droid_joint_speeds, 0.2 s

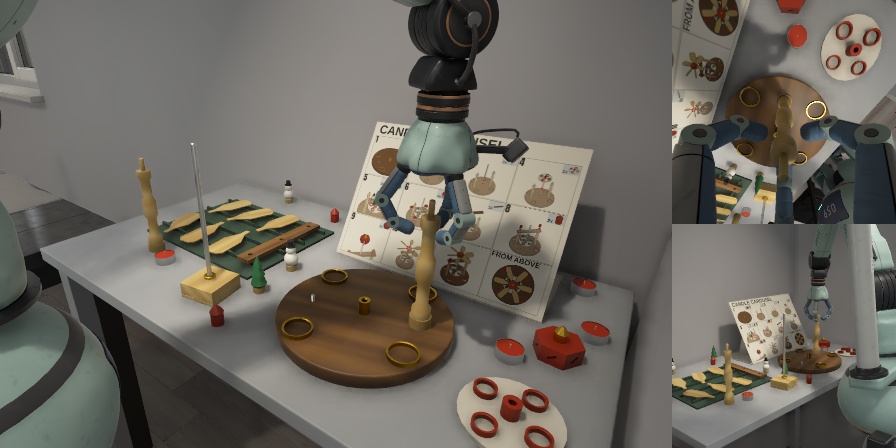R joints 38 26 104 7 44 142, 378 -299 166, 1 0 -100, -100 8 -1, 39, tips 0 -27 132, 24 14 133, -24 14 133. Torso joints 279. Base. Camera -108 -474 399, 76 51 -40, 55 -83 1

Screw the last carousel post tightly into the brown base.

[0.01, -0.05, -0.01, -0.01, 0.06, 0.01, 0.73, 0.000, 0.000, 0.000, 0.000, 0.000, 0.000, 0.000, 0.000, 0.000, 0.000, 0.000, 0.000, 0.00]
